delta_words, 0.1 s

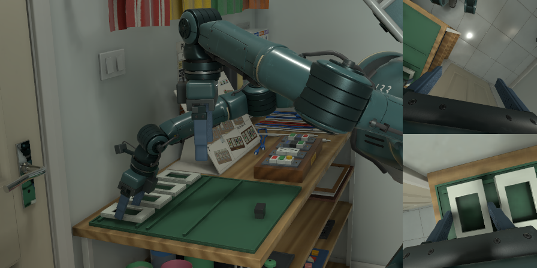R -204 545 1331, -37 92 16, 40 0 92, 72. L -2 274 963, 0 100 0, -9 0 -100, 110. Base. Camera 1396, -1 26 97, 100 3 0

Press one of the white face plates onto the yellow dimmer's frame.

R right 0 close 10 B500500500
